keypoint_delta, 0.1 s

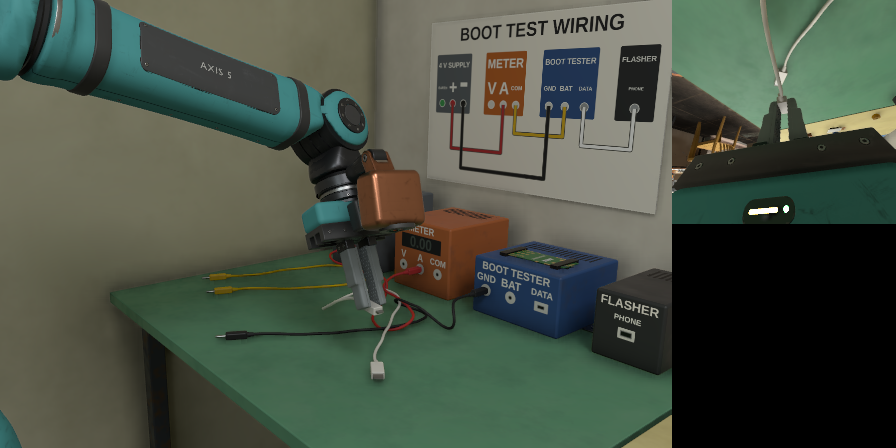R 41 253 727, 23 88 -41, 86 1 51, 11. Camera 344, 0 22 98, 100 0 0

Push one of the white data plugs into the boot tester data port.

R531493498555500530524499531
